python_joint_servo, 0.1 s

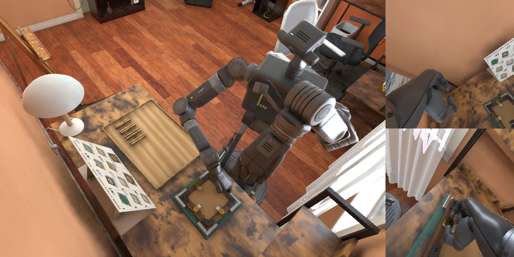R joints 44 31 -63 102 65 -61 -23, 395 -21 55, 0 0 -100, 18 98 0, 10, tips 17 29 107, 18 64 108, 7 43 67, -10 41 59, -21 40 54. L joints 121 -1 -56 33 65 -98 18, 580 34 621, 0 0 -100, -97 25 0, 6, tips 17 -32 106, 18 -62 108, 6 -43 74, -10 -41 66, -22 -39 59. Torso joints 320. Base. Camera 893 35 1145, -53 -27 -81, -56 82 8
right.servo_j([0.765, 0.541, -1.099, 1.778, 1.130, -1.068, -0.408])
right.gripper.move(0.010)
right.move_thumb(0.017, 0.029, 0.107)
right.move_index(0.018, 0.064, 0.108)
right.move_middle(0.007, 0.043, 0.067)
right.move_ring(-0.010, 0.041, 0.059)
right.move_little(-0.021, 0.040, 0.054)
left.servo_j([2.116, -0.015, -0.973, 0.575, 1.130, -1.714, 0.312])
left.gripper.move(0.006)
left.move_thumb(0.017, -0.032, 0.106)
left.move_index(0.018, -0.062, 0.108)
left.move_middle(0.006, -0.043, 0.074)
left.move_ring(-0.010, -0.041, 0.066)
left.move_little(-0.022, -0.039, 0.059)
torso.move(0.320)
base.move(0.000, 0.000, 0.000)

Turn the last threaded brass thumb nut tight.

right.servo_j([0.624, 0.526, -1.033, 1.935, 0.663, -1.127, 0.204])
right.gripper.move(0.000)
right.move_thumb(0.018, 0.038, 0.102)
right.move_index(0.020, 0.052, 0.102)
right.move_middle(0.007, 0.043, 0.064)
right.move_ring(-0.010, 0.041, 0.057)
right.move_little(-0.021, 0.041, 0.052)
left.servo_j([2.115, -0.014, -0.973, 0.577, 1.129, -1.714, 0.313])
left.move_thumb(0.017, -0.032, 0.107)
left.move_index(0.017, -0.062, 0.108)
left.move_little(-0.021, -0.039, 0.059)
